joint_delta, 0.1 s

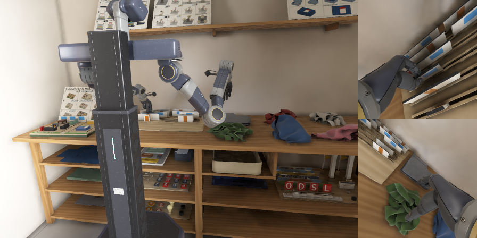R joints 94 47 -43 110 61 -103 -15, 352 -463 223, 0 0 -100, 100 0 0, 96, tips 15 -12 123, 21 106 124, 4 106 125, -13 107 122, -28 104 102. L joints 17 57 -64 57 29 -59 35, 676 112 60, 1 0 -100, -100 3 -1, 1, tips 16 -38 124, 24 -54 125, 8 -54 125, -10 -40 59, -21 -40 54. Torso joints 556. Base. Camera -1003 -441 477, 95 17 -26, 17 -98 -3

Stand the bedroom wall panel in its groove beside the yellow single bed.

L503512508517507475496499t502482493i498510496m498510495r500499498l500500499 B500500500
